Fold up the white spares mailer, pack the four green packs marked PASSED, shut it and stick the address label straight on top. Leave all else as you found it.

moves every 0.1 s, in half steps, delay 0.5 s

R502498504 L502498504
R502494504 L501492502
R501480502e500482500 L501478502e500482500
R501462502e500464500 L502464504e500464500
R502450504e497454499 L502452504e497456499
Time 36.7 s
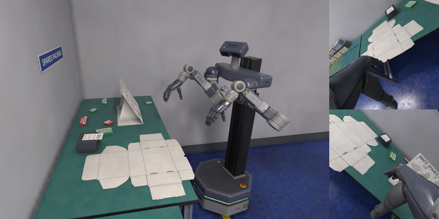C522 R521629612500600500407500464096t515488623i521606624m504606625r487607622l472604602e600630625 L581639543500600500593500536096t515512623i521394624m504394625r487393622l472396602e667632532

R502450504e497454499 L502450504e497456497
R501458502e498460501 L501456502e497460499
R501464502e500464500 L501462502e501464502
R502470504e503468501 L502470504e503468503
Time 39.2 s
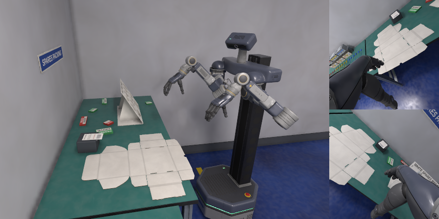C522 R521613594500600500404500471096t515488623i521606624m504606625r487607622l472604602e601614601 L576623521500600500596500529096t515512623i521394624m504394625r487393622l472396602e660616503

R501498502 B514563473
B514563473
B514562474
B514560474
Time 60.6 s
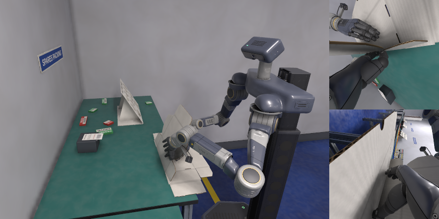C522 R520682522419555481519494402096t512489622i520607624m504607626r488607622l472604602e609666610 L496658482414552505466451420039t555410571i531365605m504347602r482355597l461377585e581633406

R496512502507502477500t513502501 L481484443533528525500t499501500i514499499
R495512502506500475500 L480482430543524527500i513501502
R495512502506500475500t514502500i505494502 L473490431547514521500i513504504
R495512504506502473500 L467498436548504509500i512503502e570562506
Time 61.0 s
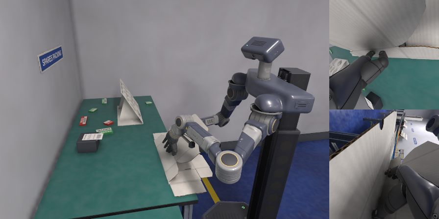C522 R520682522419555482519495402096t513489622i521606624m504607626r488607622l472604602e608666610 L500660490424562483470442424045t555410571i516353592m503346601r482355597l461377585e564624414

R495514504506500473500 L462510445549498498500i508503503e538552520
R495514504506500473500t515502500i504494502 L456520452548494489500t501500501i498506507
R498514505506502473500t512502501 L460528465536494484500i487506508
R498514505506502475500t509503501 L472530482524494480500t499500500i486503504
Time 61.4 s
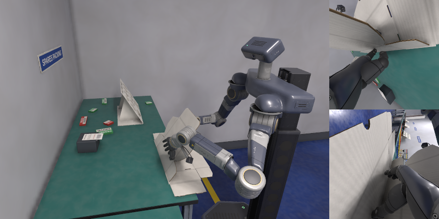C522 R520682521428567484519496402096t514489623i521605624m504607626r488607622l472604602e602665609 L496657479413549511466458416047t554411571i528352591m504346602r482355597l461377585e582634406

R498514505506500475500t510502501 L481530491520494480500i487501500
R498514505506500475500t509502500 L481528493517494479500t499500499i491498496
R498514505506500475500t504503500 L481528493515494480500i499496496
R500514504506500475500t506502500 L481528493515496480500i505496497
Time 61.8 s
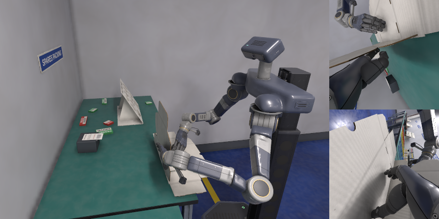C522 R519681521441579486518496402096t514489622i522606624m504607626r488607622l472604602e592661609 L487660468415545526467492406044t555411572i535358598m504346602r482355597l461377585e592647410

R500514504506500475500t500503500 L483526492512496483500t501500501i507499500
R500514504507500477500t504502501i504494502 L484520494508494488500i505501501e482492504
R500514504507500477500t501503501 L485518496504494489500t500499500
R500514504507500477500t504502501 L485518496504496489500t499500500
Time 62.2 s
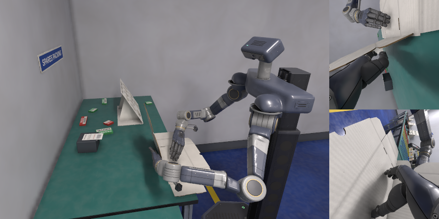C522 R519681521455588489518497402096t514489623i521606624m504607626r488607622l472604602e583657609 L482667465421554530472511405043t554411571i519359598m504346602r482355597l461377585e588649413

R501510506507500481500t506502501 L498516466505498491500
R501504506505500487500 L513510417500498496500
R501498506504500489500t501502500m500499500 L525506386e517484475
R501492506505502491500t504502500 L530504377t501500500e512478473
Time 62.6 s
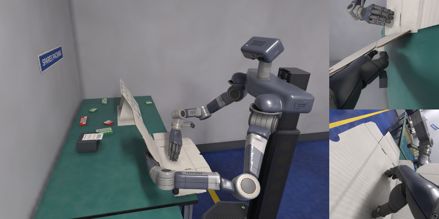C522 R519682521470595492518497402096t513489622i521606624m504607626r488607622l472604602e575652607 L478673464427560532477523405044t555411572i526357597m504346602r482355597l461377585e583648415

R501486506503502492500t500501500i500496501 L545496396502490490500e533486472
R499484507503502492500t500498501i500498500 L567482430506476473500e569498469
R500484504501502493500t497497501i497504499 L586472466507466462500t499500500e593504469
R500484504501502493500t500497500i497505498 L592466494507460457500e600500475
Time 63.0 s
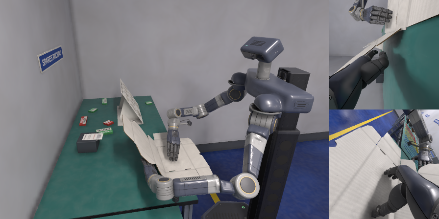C522 R518682521482598495517498402096t514490623i524605625m504607625r488607622l472604602e570649605 L479676451429563532480525405044t554411572i526357597m504346602r482355597l461377585e582647415

R500484504501502493500i497504499 L591464507508458455500e596490479
R498484505501500493500 L590464510509456452500e585478479
R498484505503500492500i500503499 L590466510509458452500t502500500e578468478
R499484503501502493500 L589466508510458454500e567458479
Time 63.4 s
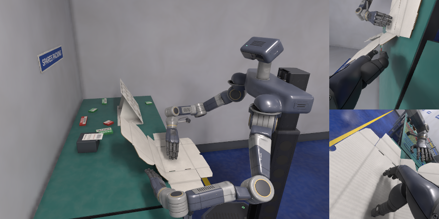C522 R518679522488599497516499401096t515490623i524600626m504606625r488607622l472604602e567646605 L491675431435571526495530405044t554411572i526357597m504346602r482355597l461377585e592645408

R499484503501502493500 L588466506512458453500t500500499e563450480
R498484505501502493500 L588466506512458453500e558446483
R499488503502500495500 L567476507509468465500e541458488
R501496502501500497500 L530490504503486483500
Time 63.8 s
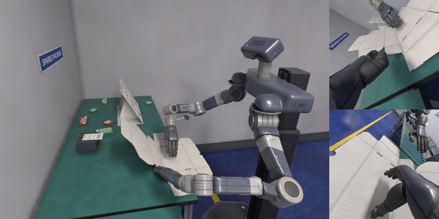C522 R518676523494600498515499401096t515488623i521605625m504606625r488607622l472604602e564643604 L511668432456589512536530412044t553411572i526357597m504346602r482355597l461377585e613643403

hold
L501498502t501500501
hold
Lt500500501
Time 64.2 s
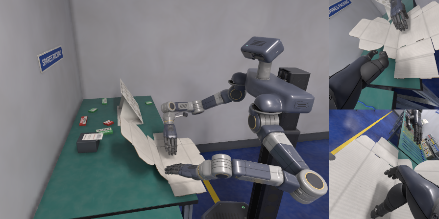C522 R517672523499600500514500401096t515488623i521606624m504606625r488607622l472604602e562641603 L531661432485598510569518430044t554411571i526357597m504346602r482355597l461377585e629632399

Lt499500500
hold
R502500504
hold
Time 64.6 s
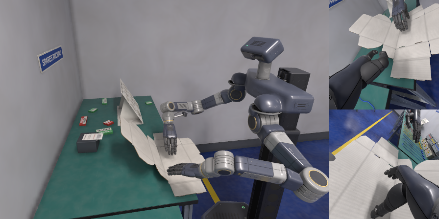C522 R517672523500600500514500401096t515488623i521606624m504606625r488607622l472604602e561640603 L533661433489599511572515433044t554411571i526357597m504346602r482355597l461377585e631630398

Lt501500500
R503500501
hold
B499499501
Lt499500500 B491496510
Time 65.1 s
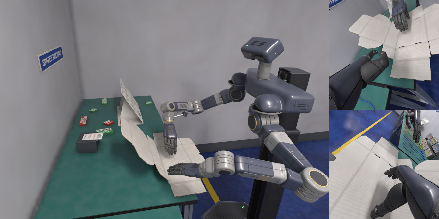C522 R517672523500600500514500401096t515488623i521606624m504606625r488607622l472604602e561640603 L533661433489599511572516433044t553411572i526357597m504346602r482355597l461377585e631630398

B477491525
B464484541
Lt501500500 B455480550
B452478554
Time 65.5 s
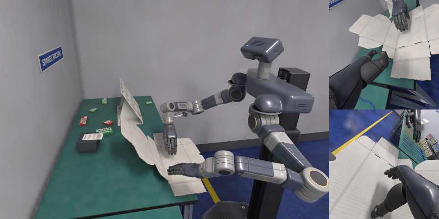C522 R517672524500600500514500401096t515488623i521606624m504606625r488607622l472604602e561640603 L533661433489599511572516433044t554411572i526357597m504346602r482355597l461377585e631630398

Lt500500499 B454479551
B462482543
B474488530
B489495514
